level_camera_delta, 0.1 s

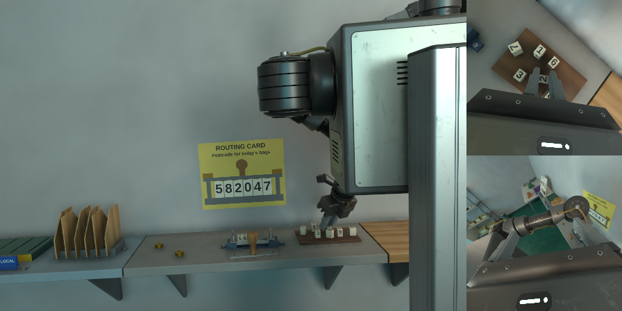R 350 -138 944, -94 29 17, 23 18 96, 110. L 276 406 1196, -24 84 49, 90 0 44, 19. Base. Camera 451, -1 13 99, 100 7 0

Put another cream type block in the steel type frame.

R500500500 L496482499500503500494 B500500500
